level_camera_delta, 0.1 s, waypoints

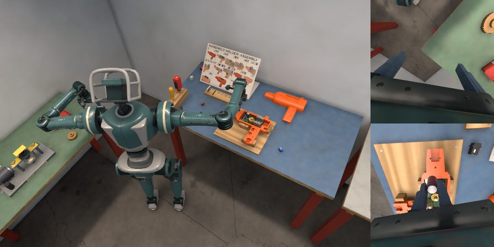R 188 1319 1093, -1 100 0, 40 0 92, 21. L -824 1317 1186, 0 100 1, -100 0 7, 110. Base. Camera 1471, -10 80 60, 99 12 0

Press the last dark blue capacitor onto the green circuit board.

R515501477500506499479 L500500500499499500500 B500500500
